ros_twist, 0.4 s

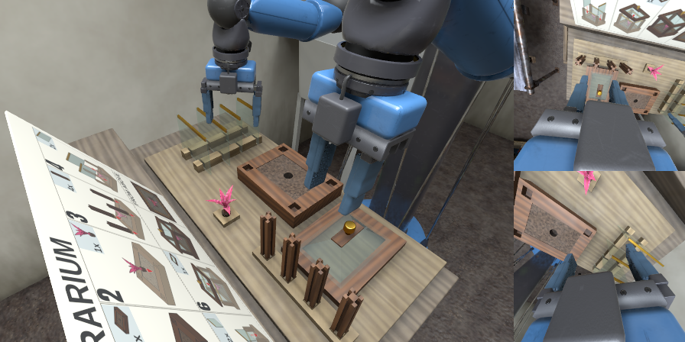R 483 -218 195, 4 -1 -100, 69 -72 4, 94. L 591 125 301, 15 -1 -99, -4 -100 0, 42. Base. Camera 809 250 540, -48 -57 -67, -76 65 -2

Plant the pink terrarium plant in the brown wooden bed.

right_twist: {linear: {x: 0.156, y: 0.149, z: -0.034}, angular: {x: -0.04, y: -0.04, z: 0.70}}
right_gripper: {position: 0.094}
left_twist: {linear: {x: 0.000, y: 0.000, z: 0.000}, angular: {x: 0.00, y: 0.00, z: 0.00}}
left_gripper: {position: 0.042}
cmd_vel: {linear: {x: 0.000, y: 0.000}, angular: {z: 0.000}}
